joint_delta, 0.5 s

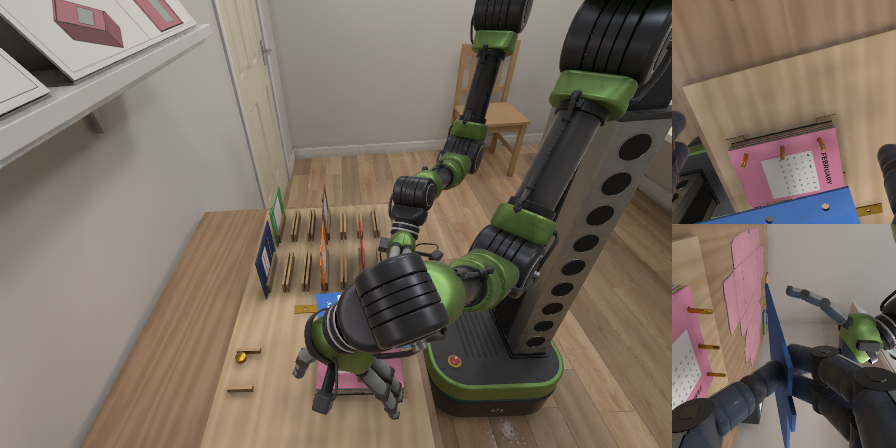R joints -55 17 90 9 -59 -24, 435 383 956, 29 96 -5, -13 9 99, 0, tips 0 -6 144, 12 8 146, -12 8 146. L joints 44 31 95 37 -103 132, 526 558 963, 0 -2 -100, 94 -35 0, 126, tips 0 75 145, 12 -74 147, -12 -74 147. Torso joints 583. Base. Camera 505 800 1452, 4 -79 -62, -100 0 -7

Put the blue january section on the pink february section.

R483515368503642561500t500518491i500484492m500485492 B500500500
